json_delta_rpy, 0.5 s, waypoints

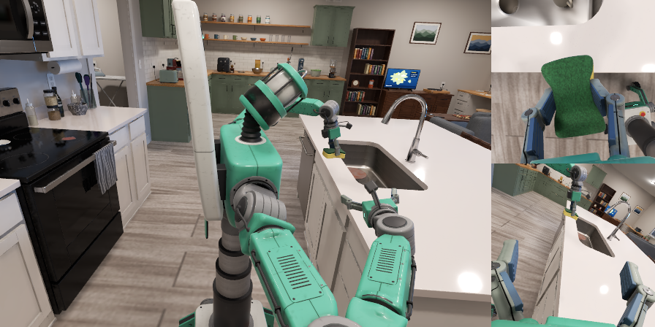R 356 -215 238, 28 96 -7, 93 -25 26, 116. L 535 359 153, 31 0 -95, 0 -100 0, 42. Base. Camera -116 -870 624, 15 91 -39, 99 -15 4

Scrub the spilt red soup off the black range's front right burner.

{"right": {"position": {"x": 0.0, "y": -0.4, "z": 0.2}, "rotation": {"roll": 0.0, "pitch": -0.1, "yaw": -0.2}}, "left": {"position": {"x": -0.5, "y": -0.5, "z": 0.4}, "rotation": {"roll": 0.0, "pitch": -0.3, "yaw": 0.5}, "grip": 0.35}, "base": {"forward": -48.5, "left": 133.8, "turn_left": 15.9}}
